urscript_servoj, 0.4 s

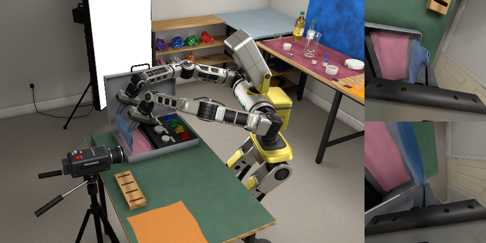R joints 103 15 -108 44 -88 63 -73, 708 -172 166, 51 -3 -86, 84 25 49, 3. L joints 108 -1 -115 50 -83 62 157, 656 1 166, 51 -2 -86, 83 25 49, 3. Torso joints 313. Base. Camera 680 1432 1130, -16 -83 -54, -98 17 3
servoj([1.7920, 0.2630, -1.8825, 0.7731, -1.5355, 1.0935, -1.2683]) # right
rq_move(248) # right
servoj([1.8811, -0.0217, -2.0079, 0.8707, -1.4539, 1.0777, 2.7358]) # left
rq_move(249) # left
set_torso([0.313])
set_base([0.000, 0.000, 0.0000])

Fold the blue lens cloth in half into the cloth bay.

servoj([1.7341, 0.2540, -1.8980, 0.7636, -1.5756, 1.0028, -1.2359]) # right
rq_move(255) # right
servoj([1.8292, -0.0266, -2.0458, 0.8690, -1.5094, 1.0044, 2.7722]) # left
rq_move(243) # left
